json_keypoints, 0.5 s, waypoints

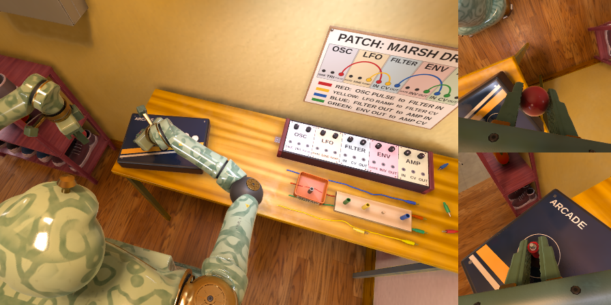R 544 150 81, 26 68 -68, 93 -36 -1, 13. L 451 292 165, -1 0 -100, 61 79 -1, 32. Base. Camera 141 -281 897, 44 13 -89, 24 -97 -2
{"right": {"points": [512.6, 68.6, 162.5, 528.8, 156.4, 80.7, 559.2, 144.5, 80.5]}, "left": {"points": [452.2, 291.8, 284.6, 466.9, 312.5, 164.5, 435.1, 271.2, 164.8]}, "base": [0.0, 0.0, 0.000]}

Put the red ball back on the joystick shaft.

{"right": {"points": [513.0, 68.9, 161.9, 519.5, 160.4, 79.9, 569.4, 140.8, 79.6]}, "left": {"points": [452.1, 291.4, 284.8, 457.0, 299.5, 164.8, 444.8, 283.6, 164.9]}}
